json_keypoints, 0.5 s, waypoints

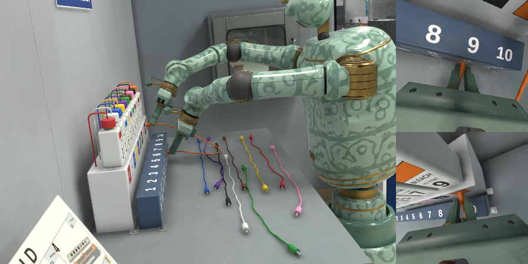R 699 -184 143, 51 31 -81, 2 -94 -35, 12. L 633 -121 47, 51 -9 -86, -1 -99 10, 12. Base. Camera 552 1420 504, -1 -97 -25, -100 3 -9
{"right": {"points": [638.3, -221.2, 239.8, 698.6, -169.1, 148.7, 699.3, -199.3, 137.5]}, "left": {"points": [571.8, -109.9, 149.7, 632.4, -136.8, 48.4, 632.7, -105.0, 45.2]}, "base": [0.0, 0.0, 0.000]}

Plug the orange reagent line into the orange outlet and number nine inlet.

{"right": {"points": [638.7, -220.6, 238.7, 699.8, -162.5, 150.2, 700.5, -205.9, 134.2]}, "left": {"points": [572.1, -109.6, 150.1, 632.4, -144.3, 49.5, 633.0, -97.7, 44.7]}}
